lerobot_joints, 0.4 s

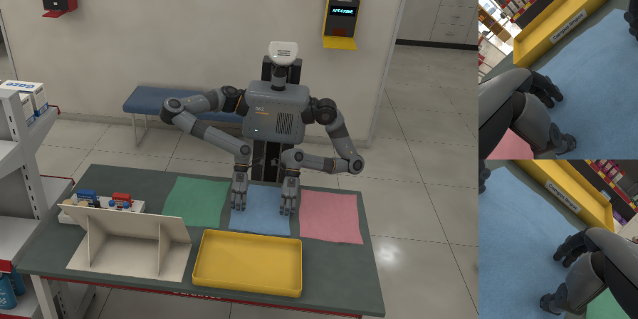R joints 80 65 -95 136 -143 71 -80, 393 -89 16, 0 0 -100, 100 6 0, 57, tips 17 10 123, 27 83 125, 6 84 124, -16 84 121. L joints 0 38 -53 141 -11 -91 63, 382 96 17, 2 -2 -100, -100 -3 -2, 56, tips 17 -10 124, 27 -83 125, 6 -83 125, -16 -84 121. Torso joints 594. Base. Camera 1846 94 1200, -83 -12 -55, -17 98 4
{"right_j1.pos": 79.8, "right_j2.pos": 64.9, "right_j3.pos": -94.5, "right_j4.pos": 136.2, "right_j5.pos": -142.7, "right_j6.pos": 71.2, "right_j7.pos": -80.3, "right_grip.pos": 59, "right_thumb_x.pos": 17.1, "right_thumb_y.pos": 10.2, "right_thumb_z.pos": 123.5, "right_index_x.pos": 26.9, "right_index_y.pos": 83.5, "right_index_z.pos": 124.6, "right_middle_x.pos": 5.6, "right_middle_y.pos": 83.6, "right_middle_z.pos": 124.5, "right_ring_x.pos": -15.9, "right_ring_y.pos": 84.0, "right_ring_z.pos": 120.8, "left_j1.pos": 0.3, "left_j2.pos": 38.1, "left_j3.pos": -52.6, "left_j4.pos": 141.3, "left_j5.pos": -11.2, "left_j6.pos": -91.1, "left_j7.pos": 63.0, "left_grip.pos": 59, "left_thumb_x.pos": 16.8, "left_thumb_y.pos": -10.3, "left_thumb_z.pos": 123.8, "left_index_x.pos": 26.9, "left_index_y.pos": -83.3, "left_index_z.pos": 124.5, "left_middle_x.pos": 5.6, "left_middle_y.pos": -83.3, "left_middle_z.pos": 125.2, "left_ring_x.pos": -15.9, "left_ring_y.pos": -83.7, "left_ring_z.pos": 121.1, "t1.pos": 594.5, "forward.pos": 0.0, "left.pos": 0.0, "turn_left.pos": 0.0}

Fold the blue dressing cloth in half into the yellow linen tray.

{"right_j1.pos": 79.6, "right_j2.pos": 64.9, "right_j3.pos": -94.6, "right_j4.pos": 135.9, "right_j5.pos": -142.5, "right_j6.pos": 70.8, "right_j7.pos": -80.4, "right_grip.pos": 50, "right_thumb_x.pos": 16.8, "right_thumb_y.pos": 14.9, "right_thumb_z.pos": 123.5, "right_index_x.pos": 26.9, "right_index_y.pos": 78.5, "right_index_z.pos": 124.6, "right_middle_x.pos": 5.6, "right_middle_y.pos": 78.4, "right_middle_z.pos": 124.5, "right_ring_x.pos": -15.9, "right_ring_y.pos": 79.0, "right_ring_z.pos": 120.8, "left_j1.pos": 0.2, "left_j2.pos": 38.1, "left_j3.pos": -52.7, "left_j4.pos": 141.1, "left_j5.pos": -11.2, "left_j6.pos": -90.9, "left_j7.pos": 63.0, "left_grip.pos": 41, "left_thumb_x.pos": 16.8, "left_thumb_y.pos": -14.6, "left_thumb_z.pos": 123.9, "left_index_x.pos": 25.9, "left_index_y.pos": -78.3, "left_index_z.pos": 124.5, "left_middle_x.pos": 5.6, "left_middle_y.pos": -79.1, "left_middle_z.pos": 124.9, "left_ring_x.pos": -15.9, "left_ring_y.pos": -78.7, "left_ring_z.pos": 121.1, "t1.pos": 594.0, "forward.pos": 0.1, "left.pos": 0.0, "turn_left.pos": 0.0}
